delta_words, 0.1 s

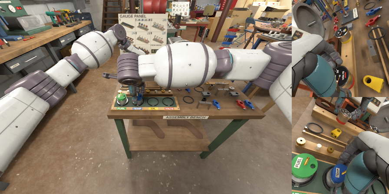R -45 396 433, -1 100 0, 26 1 97, 44, tips 20 19 153, 30 83 155, 6 82 155. L -45 367 682, 0 100 -1, -94 0 -34, 68, tips 22 -14 153, 30 -102 155, 6 -102 155. Base. Head 0 43. Camera 449, 0 68 73, 100 0 0

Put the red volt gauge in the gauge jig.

R down 1 close 2t500499500i500501500m500501500 L right 0 close 10t500494500i500505500m500505500 B500500500
